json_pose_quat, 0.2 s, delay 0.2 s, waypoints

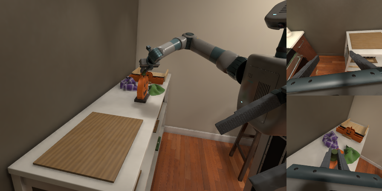R 575 -597 1077, 21 -80 -56, -97 -26 1, 22. L 472 457 1183, 78 -9 -62, -10 -100 1, 128. Base. Camera 649 695 1356, -6 -94 -34, -100 4 6
{"right": {"position": [0.575, -0.597, 1.077], "rotation": [0.288, 0.703, -0.535, 0.369], "gripper": 0.022}, "left": {"position": [0.472, 0.457, 1.183], "rotation": [0.028, 0.898, -0.041, 0.436], "gripper": 0.128}, "base": [0.000, 0.000, 0.000]}

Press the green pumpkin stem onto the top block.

{"right": {"position": [0.575, -0.599, 1.073], "rotation": [0.289, 0.701, -0.534, 0.375], "gripper": 0.013}, "left": {"position": [0.471, 0.458, 1.184], "rotation": [0.028, 0.898, -0.041, 0.437]}, "base": [-0.001, 0.000, 0.000]}
